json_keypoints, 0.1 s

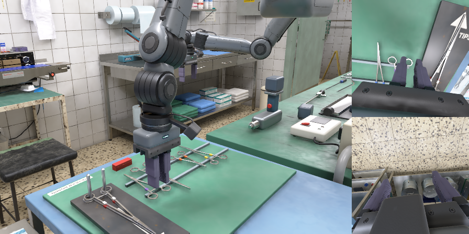R 551 -92 972, 0 0 -100, 0 -100 0, 94. L 26 741 935, 0 1 -100, 9 100 1, 20. Base. Camera -383 1188 1278, 59 -74 -31, -79 -62 -1
{"right": {"points": [551.1, -92.1, 1092.1, 551.1, -35.1, 972.1, 551.0, -149.1, 972.1]}, "left": {"points": [25.5, 739.5, 1054.9, 27.3, 760.3, 935.1, 23.7, 720.8, 934.7]}, "base": [0.0, 0.0, 0.000]}

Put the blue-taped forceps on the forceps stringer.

{"right": {"points": [551.1, -92.2, 1092.2, 551.1, -35.2, 972.2, 551.1, -149.2, 972.2]}, "left": {"points": [36.0, 695.8, 1054.9, 37.4, 715.1, 934.8, 34.3, 675.6, 935.0]}}
